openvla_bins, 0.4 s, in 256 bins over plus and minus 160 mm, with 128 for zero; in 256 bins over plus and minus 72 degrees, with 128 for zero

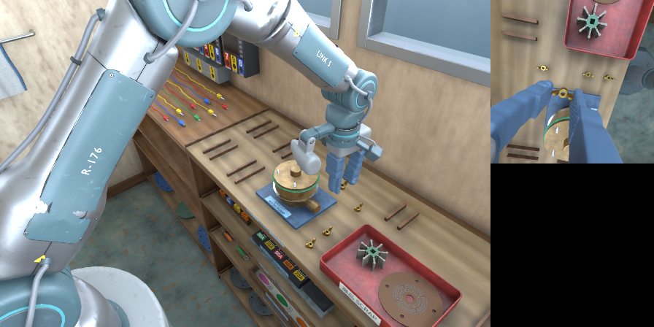R 210 51 761, 8 77 63, -87 36 -33, 31. Base. Camera 676, -8 -77 -64

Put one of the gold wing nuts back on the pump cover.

69 97 155 131 147 144 70 128 128 128
